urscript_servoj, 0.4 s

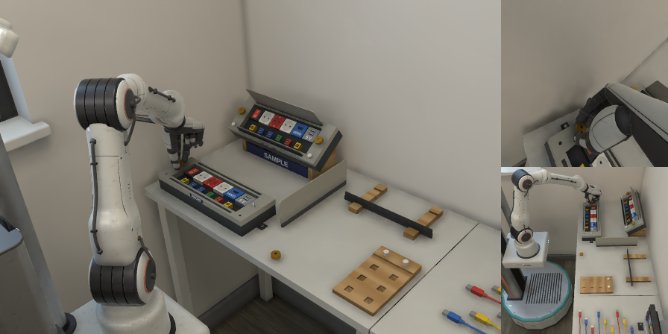R joints -39 12 110 -2 22 -1, 525 423 80, -3 10 -99, 83 55 3, 19, tips 22 43 178, 34 83 179, 9 82 177, -14 61 79, -31 59 72. Torso joints 385. Base. Camera -303 -835 929, 57 64 -52, 71 -70 -8
servoj([-0.6839, 0.2041, 1.9140, -0.0359, 0.3908, -0.0208])
rq_move(220)
set_thumb([0.022, 0.043, 0.178])
set_index([0.034, 0.083, 0.179])
set_middle([0.009, 0.082, 0.177])
set_ring([-0.014, 0.061, 0.079])
set_little([-0.031, 0.059, 0.072])
set_torso([0.385])
set_base([0.000, 0.000, 0.0000])

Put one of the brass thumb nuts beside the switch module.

servoj([-0.6844, 0.2047, 1.9141, -0.0366, 0.3896, -0.0192])
rq_move(193)
set_thumb([0.022, 0.037, 0.177])
set_index([0.034, 0.093, 0.178])
set_middle([0.009, 0.091, 0.177])
set_ring([-0.014, 0.060, 0.081])
set_little([-0.031, 0.058, 0.074])
